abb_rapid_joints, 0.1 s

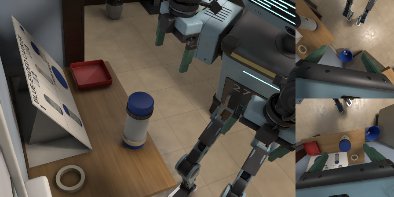R joints 14 137 47 113 -39 91 -106, 365 -240 362, -1 0 -100, 41 91 0, 110. L joints 133 21 -74 97 116 -102 93, 423 36 293, -14 -14 -98, -17 98 -12, 110. Torso joints 387. Camera 930 27 782, -64 -35 -69, -59 79 15
T_ROB_R: MoveAbsJ [13.7,137.3,47.4,112.9,-38.8,90.7,-106.2], vmax, fine, tool0;
T_ROB_R: g_MoveTo 110.0;
T_ROB_L: MoveAbsJ [133.0,21.1,-73.5,96.9,116.2,-102.3,92.5], vmax, fine, tool0;
T_ROB_L: g_MoveTo 110.0;
Set_torso [387.1];

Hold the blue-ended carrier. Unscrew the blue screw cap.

T_ROB_R: MoveAbsJ [13.3,137.0,46.4,113.4,-39.6,89.5,-87.6], vmax, fine, tool0;
T_ROB_L: MoveAbsJ [128.0,20.4,-74.2,96.2,118.0,-93.9,99.5], vmax, fine, tool0;
